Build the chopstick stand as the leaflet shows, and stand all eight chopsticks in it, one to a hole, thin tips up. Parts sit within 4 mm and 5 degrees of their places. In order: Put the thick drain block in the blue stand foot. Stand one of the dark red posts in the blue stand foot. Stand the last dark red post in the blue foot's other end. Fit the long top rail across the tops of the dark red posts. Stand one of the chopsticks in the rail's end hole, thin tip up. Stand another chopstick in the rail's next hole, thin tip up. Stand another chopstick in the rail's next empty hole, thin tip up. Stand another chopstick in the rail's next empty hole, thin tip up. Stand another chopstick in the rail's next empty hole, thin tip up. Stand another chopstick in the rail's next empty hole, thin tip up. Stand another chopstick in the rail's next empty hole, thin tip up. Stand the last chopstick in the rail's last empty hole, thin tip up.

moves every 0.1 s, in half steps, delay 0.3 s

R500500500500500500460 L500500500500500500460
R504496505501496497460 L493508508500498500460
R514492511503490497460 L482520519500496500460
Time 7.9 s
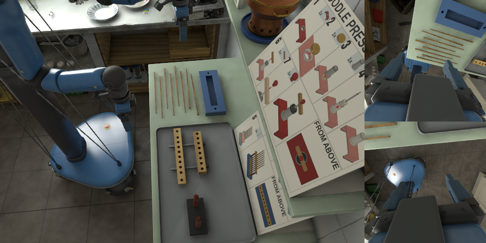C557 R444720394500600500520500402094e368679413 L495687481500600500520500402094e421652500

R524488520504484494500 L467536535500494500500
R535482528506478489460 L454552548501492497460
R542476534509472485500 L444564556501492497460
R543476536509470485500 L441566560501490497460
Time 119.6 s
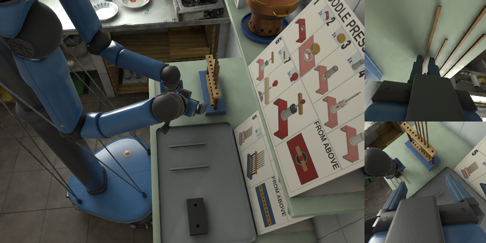C557 R506691392532570563590499456094e413679360 L484746444497594534400500491017e414678457

hold
hold
hold
L500482500
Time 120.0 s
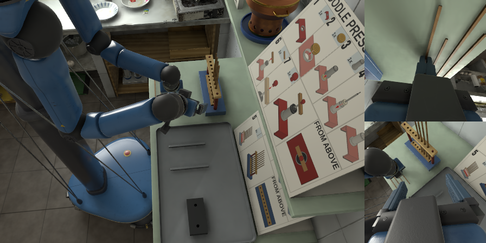C557 R506691392532570563590499456094e413679360 L484746444497594534400500491004e414678457

L502466500498498500500
L508458501488494496500
L514454502480490495500
L518456502475488493500
L522460503471486492500
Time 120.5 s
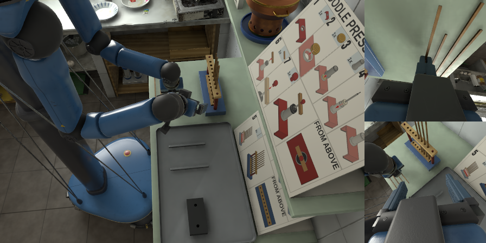C557 R506691392532570563590499456094e413679360 L485741444497595532401501489004e414678457

L524462503469484492500
L526460501469484490500
L526460503469484490500
L524460503469484490500
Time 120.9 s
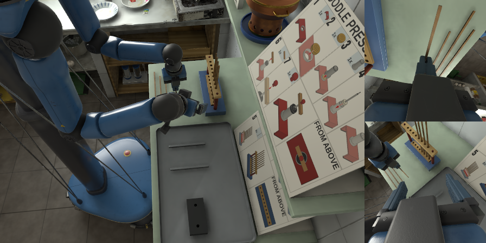C557 R506691392532570563590499456094e413679360 L489732444500599512402503479004e412679460

L524458503469486490500
L524458503469486490500
L526458503469484490500
L528456504469484490500
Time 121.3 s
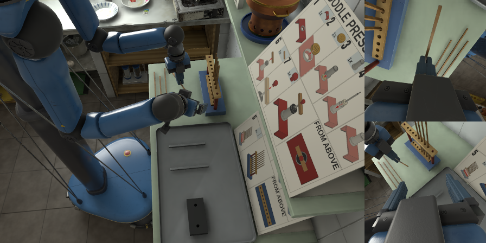C557 R506691392532570564590499456094e413679360 L494724445507599491405504468004e412679462

L528452504470484486500
L528452506470484484500
L528450506472486482500
L527448506474486482500
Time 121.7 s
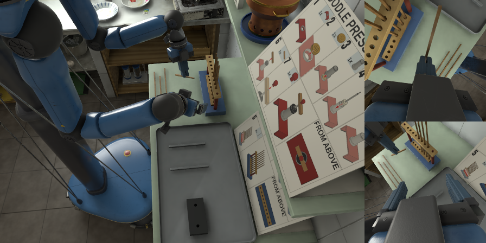C557 R506691392532570563590499456094e413679360 L500713446519592467411502455004e412679464

L527446506474484480500
L527446508475484479500
L527446508475484479500
L527444508475484479500
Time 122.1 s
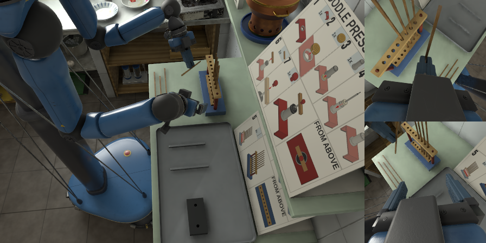C557 R506691392532570563590499456094e413679360 L507702447535580451417503444004e411679465

L527444508475484479500
L527444510475486479500
L527444510475486479500
L529446510474484480500
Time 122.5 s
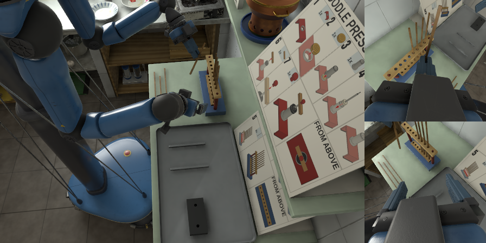C557 R506691392532570563590499456094e413679360 L513689449553562443425504434004e408680466

L535454509478486483500
L540464505484490486500
L542482500491494491500
L541500497
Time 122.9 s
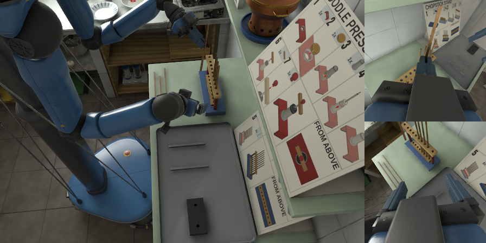C557 R506691392532570563590499456094e413679360 L519677451568542440433501425004e406680466

L527510497
L510514499
L500512500
L498510500
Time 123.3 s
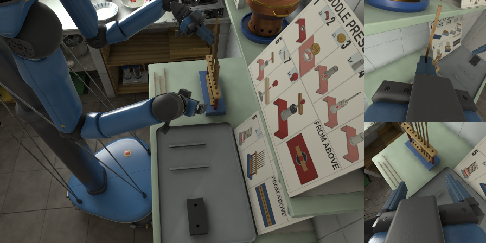C557 R506691392532570563590499455094e413679360 L528675451572534440436500423004e411679467

L498506500
hold
hold
L500502500
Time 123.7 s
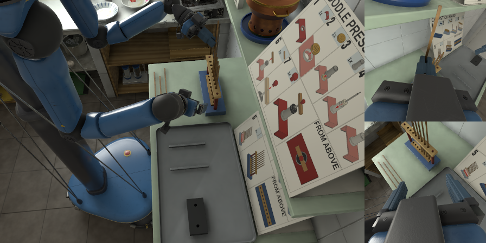C557 R506691392532570563590499456094e413679360 L529677451572534440436500423004e412679467

L500504498
L500506498
L500506500
L500506500
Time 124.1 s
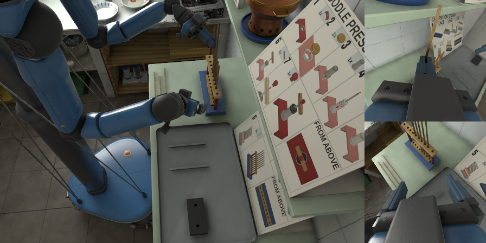C557 R506691392532570563590499456094e413679360 L529678451572535440436500423004e411679467

L500506500
hold
hold
hold
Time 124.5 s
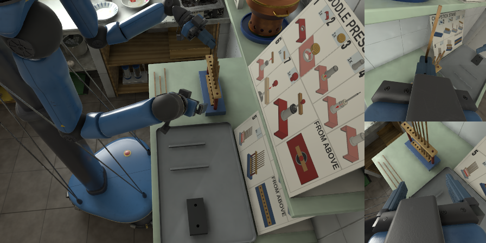C557 R506691392532570563590499456094e413679360 L529679451572535440436500423004e411679467

L498518500
L498538500
L500550500
L500556502
L500560502
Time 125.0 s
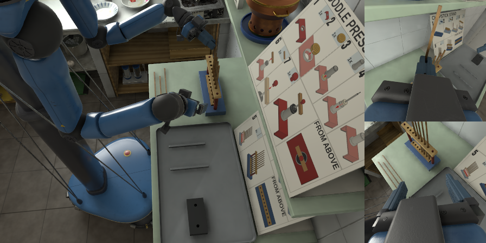C557 R506691392532570563590499456094e413679360 L529681451572535440436500423004e411679467

L500558500
L498548500
L498536500
L500520500
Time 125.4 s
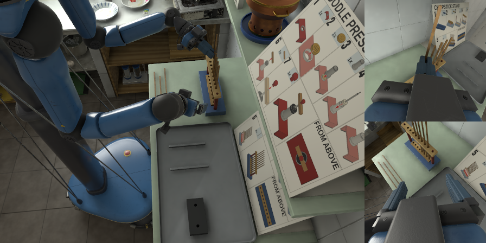C557 R506691392532570563590499456094e413679360 L529692451572534440436500423004e409679467

L500510500
L500508500
L500506500
L500502500
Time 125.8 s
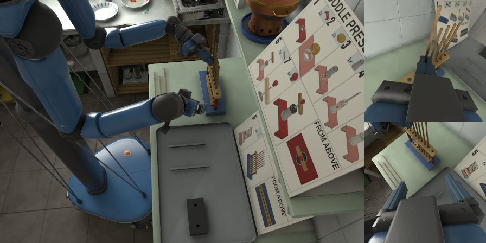C557 R506691392532570563590499456094e413679360 L529702451572534440436500423004e408679466

hold
hold
L500514500
L500526500
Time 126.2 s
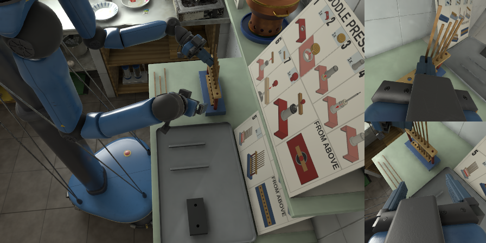C557 R506691392532570563590499456094e413679360 L529703451572535440436500423004e409679466

L500528500
L500524500500500500510
L498514500
hold
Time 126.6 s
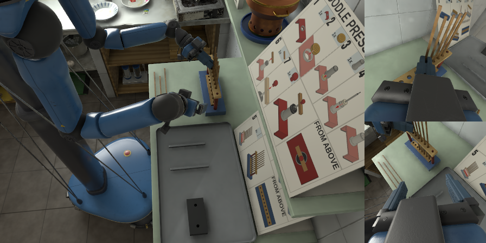C557 R506691392532570563590499456094e413679360 L529707451572534440436500423004e409679467

hold
L500500500
hold
hold
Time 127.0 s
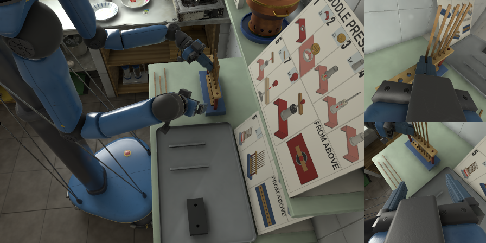C557 R506691392532570563590499456094e413679360 L528709451572534440436500423012e409679467

hold
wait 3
L480498515502502502503
L462498527505502505500
L457502523513508510500
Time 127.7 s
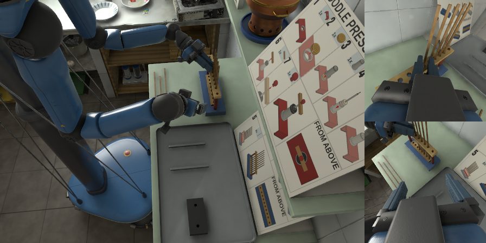C557 R506691392532570563590499456094e413679360 L529709451572534440436500423014e409679467

L458508513520514517500
L463512507524514519500
L467514504525514521500
L468514500525516521500
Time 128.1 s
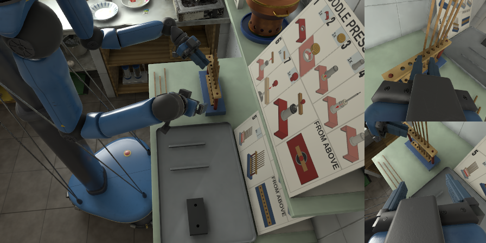C557 R506691392532570563590499456094e413679360 L521710455567543440433502426017e405680466

L470512500525516521500
L469512502525516521500
L467512504525516521500
L467512504525516521500
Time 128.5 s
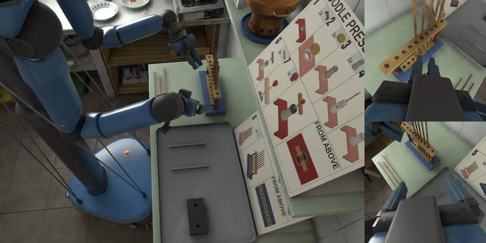C557 R506691392532570563590499456094e413679360 L513713456552564443424504435017e406680466

L467510506525516521500
L467512506528516520500
L465516505528516518500
L465518507528516516500
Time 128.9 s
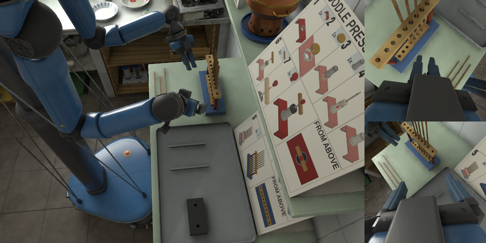C557 R506691392532570563590499456094e413679360 L506715457534581452416503445017e409679466

L464520511530516514500
L462522513531516512500
L462524513531516512500
L462524513531514510500
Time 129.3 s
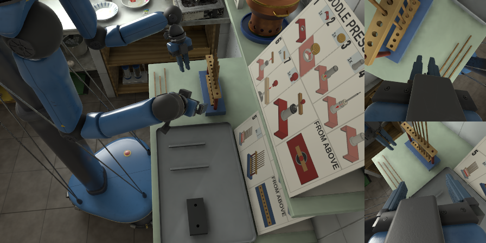C557 R506691392532570563590499456094e413679360 L499719459518593469410502456017e410679466

L462524515531514510500
L464524515531516510500
L464524515533516508500
L464524515533516508500
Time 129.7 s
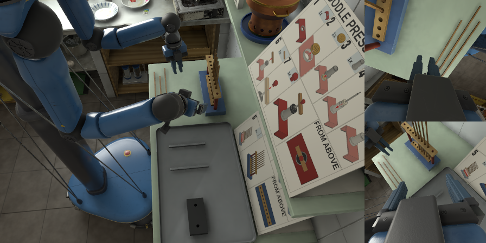C557 R506691392532570563590499456094e413679360 L490724462507599490405504468017e408680464

L464522515531516510500
L466520514529514510500
L468518514527512508500
L476512511521510507500
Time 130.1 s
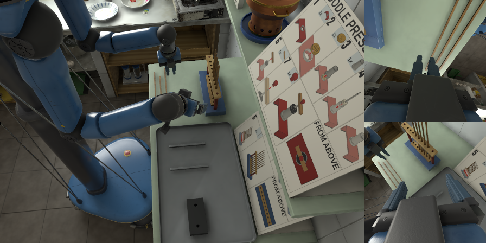C557 R506691392532570563590499456094e413679360 L482730465500599515402503481017e403680464

L485508506514506504500
L494506503506504503500
L498502500
hold
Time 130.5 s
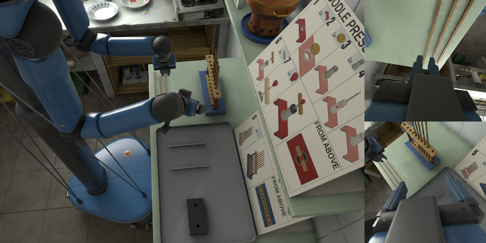C557 R506691392532570563590499456094e413679360 L476733468497594533401500489017e399680464

hold
L500506488
L502516472
L504526456
L505534444
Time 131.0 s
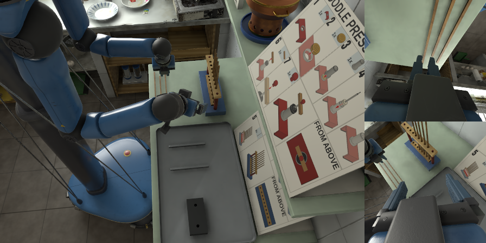C557 R506691392532570563590499456094e413679360 L475734468496594534400500491017e399680464

L507534446
L504532456
L501528474
L501524492
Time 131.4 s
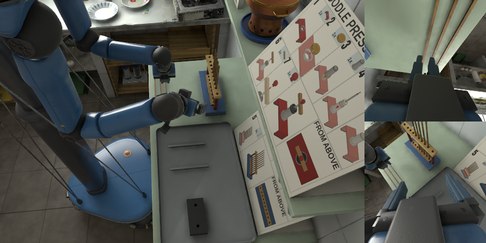C557 R506691392532570563590499455094e413679360 L476739459496594534400500491017e402680463

L500514500
hold
hold
L500498500500500500483
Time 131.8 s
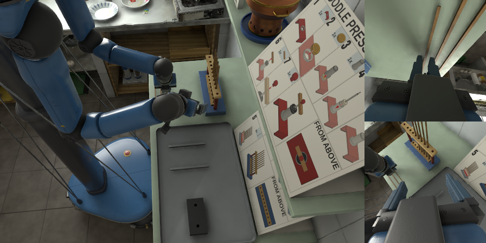C557 R506691392532570563590499456094e413679360 L477746453496594534400500491017e405680461

hold
hold
hold
hold
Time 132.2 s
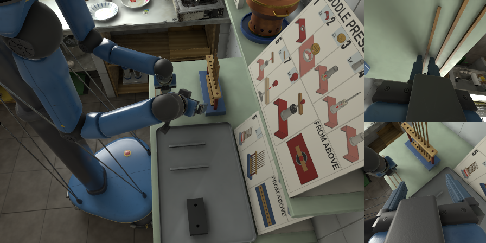C557 R506691392532570563590499456094e413679360 L477746453496594534400500491017e405680461

hold
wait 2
L500484500
L502466500496498497500
L508458501488494496500
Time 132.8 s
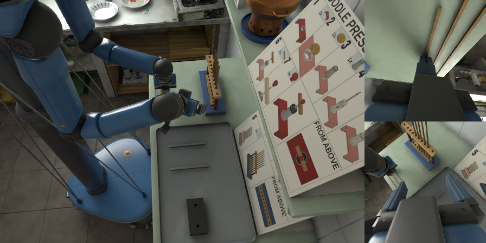C557 R506691392532570563590499456094e413679360 L477746453496594534400500491004e405680461

L516456500482490496500
L524456501475488493500
L528458500471486490500
L528460500469484490500
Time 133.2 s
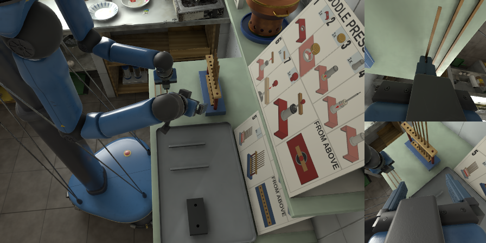C557 R506691392532570564590499456094e413679360 L478739453497596528401501488004e404680462

L530462500469484492500
L530460502469484492500
L530458500469484490500
L530460500469484490500
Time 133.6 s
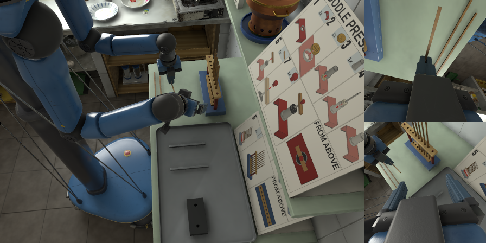C557 R506691392532570563590499456094e413679360 L483731453502600509403504478004e404680463

L530460500469486490500
L530456502469486490500
L530454502469484488500
L530454502470484486500
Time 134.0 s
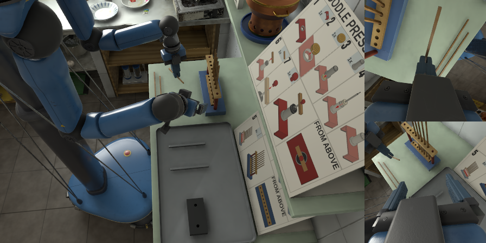C557 R506691392532570563590499456094e413679360 L491721453510598483407503463004e406680464

L532452502472484484500
L534448502472484482500
L532446502472486482500
L532448504474486480500
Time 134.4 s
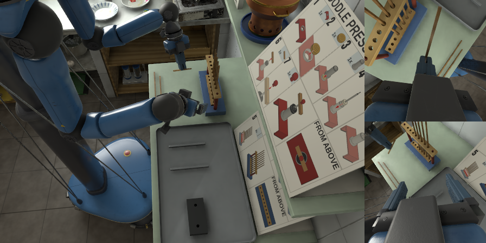C557 R506691392532570563590499456094e413679360 L498711453523590462412502452004e408680465

L534446504475484479500
L534444504475484479500
L531444506475484479500
L531444506475484479500
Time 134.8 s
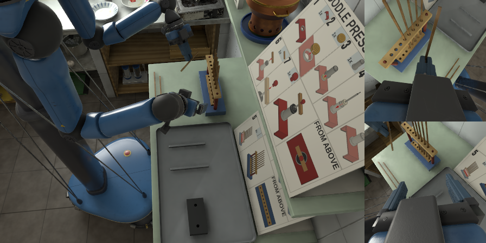C557 R506691392532570563590499456094e413679360 L505699454540576449419504442004e408679466

L531446506475484479500
L531444506475486479500
L533444506474486480500
L539452507478486483500
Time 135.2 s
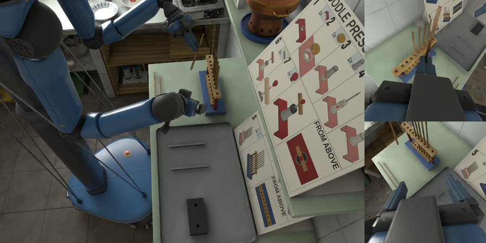C557 R506691392532570563590499456094e413679360 L513686456558557442427504432004e407680467

L544464504484488486500
L544484500491494491500
L541500497
L527510497
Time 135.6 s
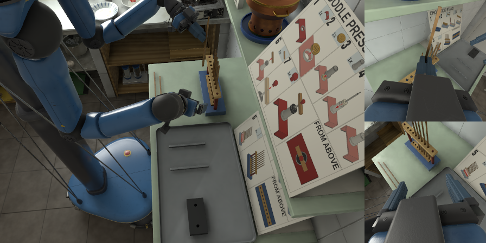C557 R506691392532570563590499456094e413679360 L521675457571538440435500424004e408680467

L510514499500500500500
L500514500
L498510500
hold
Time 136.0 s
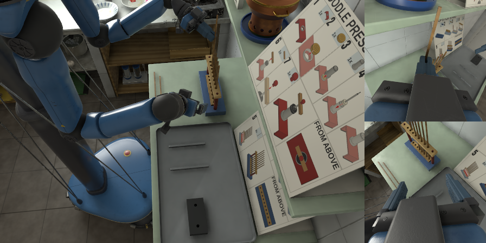C557 R506691392532570563590499455094e413679360 L528675457572534440436500423004e413679468

hold
L500500500
hold
hold
L500502500
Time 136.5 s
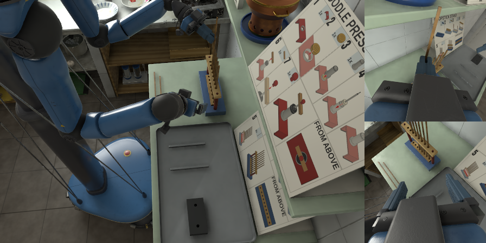C557 R506691392532570563590499456094e413679360 L528677457572534440436500423004e412679468

L500504500
L500504500
L500504500
L500506500
